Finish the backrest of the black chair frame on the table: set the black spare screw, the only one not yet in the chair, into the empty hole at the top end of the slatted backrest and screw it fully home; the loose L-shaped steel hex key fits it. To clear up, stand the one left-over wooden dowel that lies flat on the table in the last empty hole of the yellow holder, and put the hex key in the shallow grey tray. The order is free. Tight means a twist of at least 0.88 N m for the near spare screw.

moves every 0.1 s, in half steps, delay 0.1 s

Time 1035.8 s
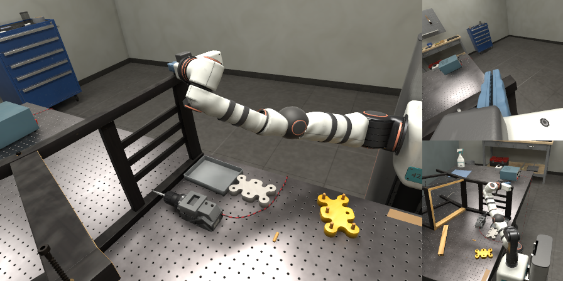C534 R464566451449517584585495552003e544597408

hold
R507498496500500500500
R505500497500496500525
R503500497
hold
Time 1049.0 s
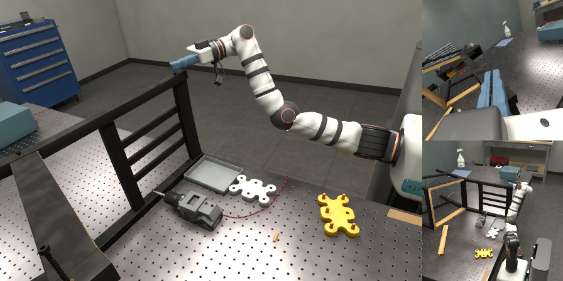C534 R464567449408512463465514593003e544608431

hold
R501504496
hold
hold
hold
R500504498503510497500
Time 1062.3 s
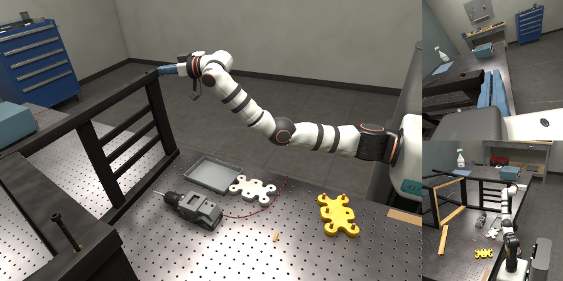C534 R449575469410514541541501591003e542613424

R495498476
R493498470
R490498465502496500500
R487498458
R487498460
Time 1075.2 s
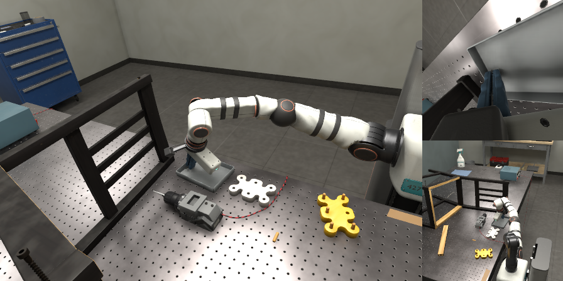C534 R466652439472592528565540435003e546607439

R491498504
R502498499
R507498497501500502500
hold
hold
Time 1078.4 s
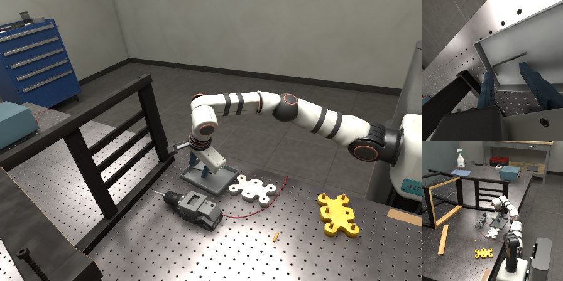C534 R470646433471591528565540435051e548603441

R510460494
R510442490
R513434489
R513436489
R510462494
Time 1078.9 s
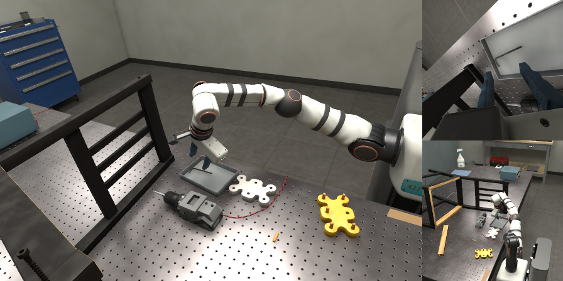C534 R472635431471592528565540435051e549598437

R505488497
hold
R502500500
R504502501500500500460
R510518509500506500460
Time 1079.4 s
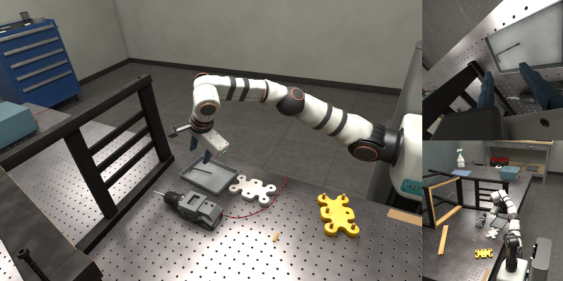C534 R473630431471592528565540435051e550596436

R515538516502512500460
R520550521500516500475
R522554521500518500500
R518550521500514500500
R510544517500508500500
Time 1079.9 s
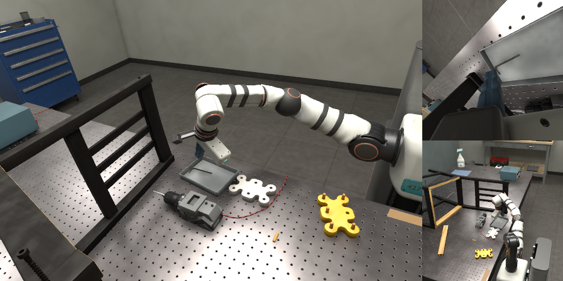C534 R477640435474591532557541429000e550602445

R503538513500504498500
R498532510
R496524509
R491518510
R485508511
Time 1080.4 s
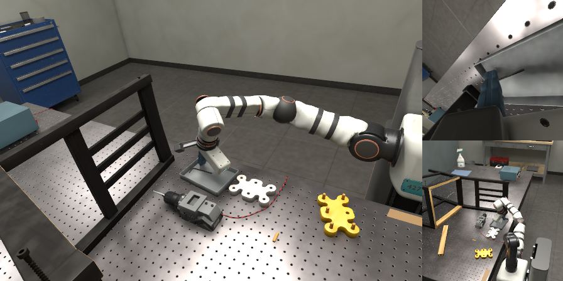C534 R477650439476592533554540426000e549610449

R481502512
R478498513
R476498515
R478498515
R481496510500500502500
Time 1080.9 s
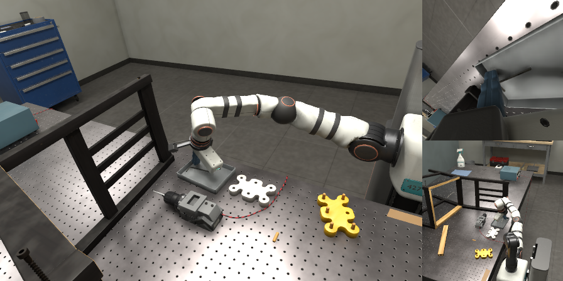C534 R470652443477592533555540426000e546607441

R493490503
R507482496
R515468489
R517460488
R515462487
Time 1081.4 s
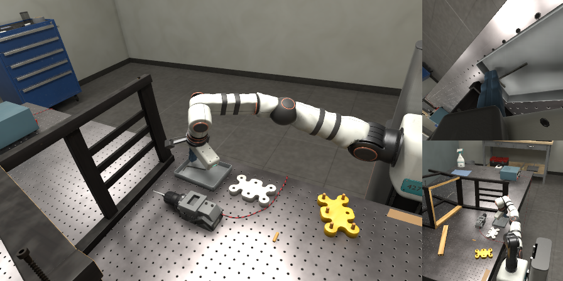C534 R469648443476592532554540426000e547605439

R512470491
R508482494
hold
hold
R504500501
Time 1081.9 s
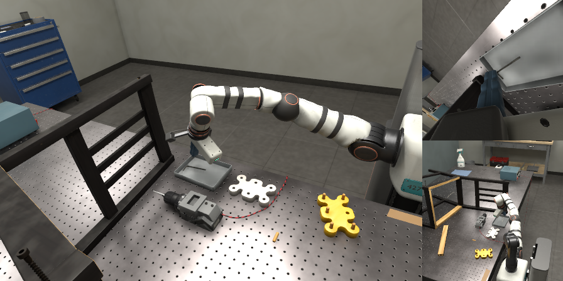C534 R471641441476591532554540426000e548602439

hold
hold
hold
R502496499
R502488499e499492498
R504480499e498482500
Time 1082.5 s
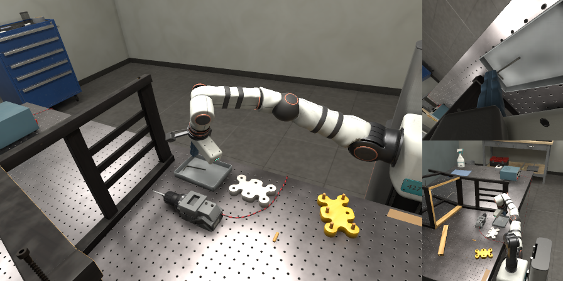C534 R471641441476592532554540426000e548602439

R504472501e498474500
R502466500e498468500
R502460499e498462500
R504454499e499458498
R504446499e499456494
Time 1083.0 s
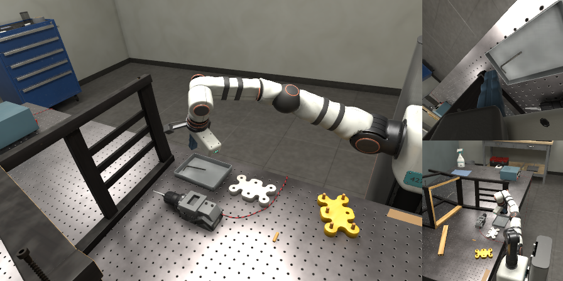C534 R471632441476591533554540426000e548591439

R502448499e499458494
R502454499e499460496
R502458500e499462498
R504458501e498462500
R504462499e498462500
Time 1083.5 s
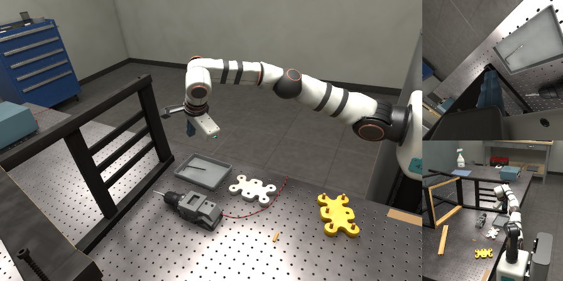C534 R471620441476592532554540426000e548582438

R504460499e498462500
R502460500e498462500
R502458500e498460500
R504456499e499460498
R504458499e499462498
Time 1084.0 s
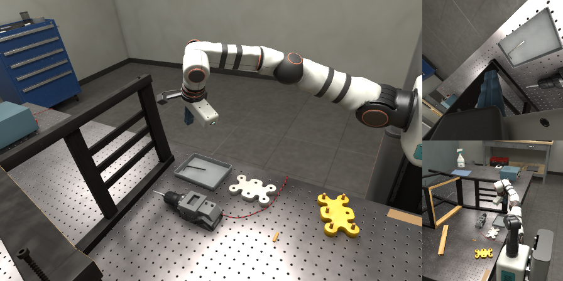C534 R471607441476591533554540426000e548568438

R504460499e498462500
R504462499e498462500
R502458499e499462498
R502458499e499460498
R504456499e498460500
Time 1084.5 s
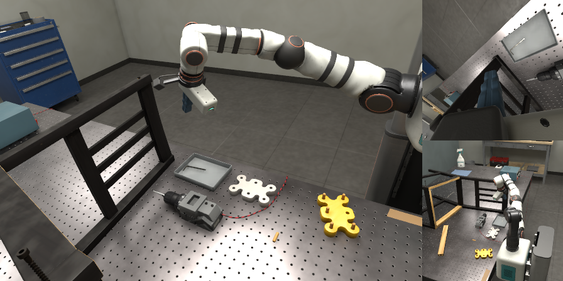C534 R471596441476591532554540426000e548557438

R504460501e498462500
R504458501e498462500
R504458499e499460498
R504456499e499460498
R504458499e499462498
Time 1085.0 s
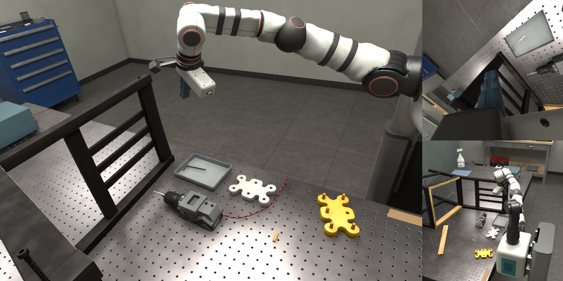C534 R471586441476592532554540426000e548548438

R504460499e499464498
R504462499e499464498
R504464499e498464500
R504462499e498464500
R504460501e499464498
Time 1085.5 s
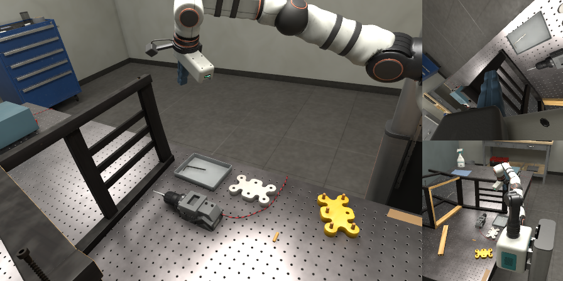C534 R471574441476591533554540426000e548535438

R504460501e499464498
R504462499e499464498
R504464499e498464500
R504470499e497466503
R504476499e497472503
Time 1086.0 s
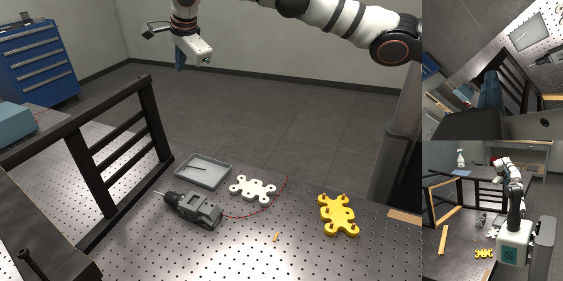C534 R471564441476591533554540426000e548526438

R504484499e498482500
R504492499
hold
hold
hold
R506514485500496500510
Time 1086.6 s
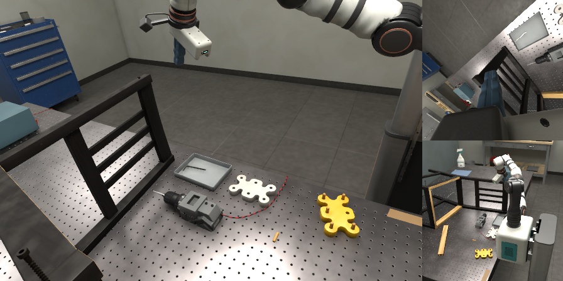C534 R471561441476592533554540426000e548522439

R508532467500490502521
R512548449499484504500
R515558436497480503524
R520560424495478505500
R523554419492478506505
